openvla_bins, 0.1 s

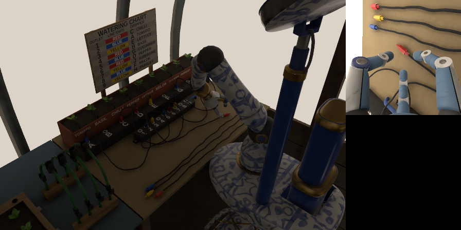R 245 -29 1613, 53 44 73, -71 70 9, 44, tips 0 -30 146, 26 15 147, -26 15 147. Base. Camera 1037, -1 -79 -62

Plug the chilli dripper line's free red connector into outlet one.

131 129 131 127 127 125 79 128 128 128 128 128 128 128 128 128 128 128 128
